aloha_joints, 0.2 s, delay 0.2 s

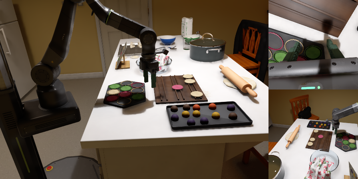R joints 24 39 79 0 62 -23, 512 -276 79, -1 0 -100, -3 -100 0, 68. Torso joints 441. Base. Camera 55 -1146 503, 36 83 -42, 90 -42 -7
[0.423, 0.681, 1.383, -0.005, 1.082, -0.395, 0.62, 0.441, 0.000, 0.000, 0.000]

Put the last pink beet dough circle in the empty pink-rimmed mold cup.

[0.396, 0.780, 1.194, 0.001, 1.170, -0.649, 0.62, 0.441, 0.000, 0.000, 0.000]
